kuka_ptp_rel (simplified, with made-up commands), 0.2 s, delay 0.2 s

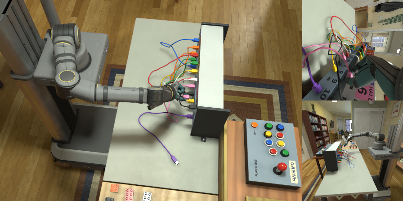R joints 80 83 82 88 -37 48 -117, 553 -134 175, 67 0 -75, 0 100 0, 4, tips 13 27 104, 13 50 105, 6 37 53. Torso joints 583. Base. Camera 491 -824 1262, -6 51 -86, 99 12 0

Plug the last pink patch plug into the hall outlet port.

PTP_REL {A1 -0.36, A2 0.03, A3 0.00, A4 -0.46, A5 0.03, A6 0.10, A7 -0.03}
GRIP(0.0)
